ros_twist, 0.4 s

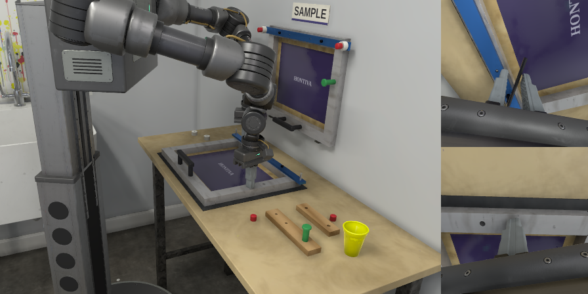R 444 21 37, 0 0 -100, -72 -69 0, 0. L 434 317 67, 0 0 -100, -100 5 0, 22. Base. Camera 414 -1086 602, -6 93 -37, 100 7 3

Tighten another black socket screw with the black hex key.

right_twist: {linear: {x: 0.000, y: 0.000, z: 0.000}, angular: {x: 0.00, y: 0.00, z: 0.00}}
right_gripper: {position: 0.000}
left_twist: {linear: {x: -0.002, y: -0.002, z: 0.001}, angular: {x: 0.00, y: -0.01, z: 0.00}}
left_gripper: {position: 0.003}
cmd_vel: {linear: {x: 0.000, y: 0.000}, angular: {z: 0.000}}
